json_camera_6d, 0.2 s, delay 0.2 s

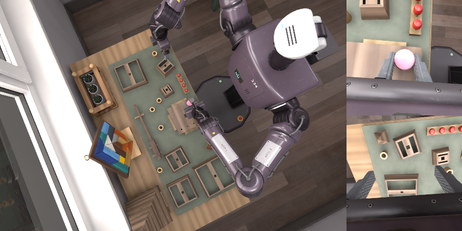R -58 -342 975, 0 12 99, 44 89 -11, 110. L 95 -70 1129, -25 -41 87, 90 -43 5, 33. Base. Camera 1191, 0 -12 -99
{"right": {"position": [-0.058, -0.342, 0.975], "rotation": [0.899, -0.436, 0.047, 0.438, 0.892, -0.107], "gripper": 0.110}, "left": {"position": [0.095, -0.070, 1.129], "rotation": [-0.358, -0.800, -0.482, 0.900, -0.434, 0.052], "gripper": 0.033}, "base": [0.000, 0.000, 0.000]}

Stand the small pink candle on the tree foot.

{"right": {"position": [-0.058, -0.342, 0.975], "rotation": [0.899, -0.436, 0.048, 0.438, 0.893, -0.106], "gripper": 0.110}, "left": {"position": [0.095, -0.069, 1.136], "rotation": [-0.358, -0.800, -0.482, 0.899, -0.434, 0.053], "gripper": 0.027}, "base": [0.000, 0.000, 0.000]}
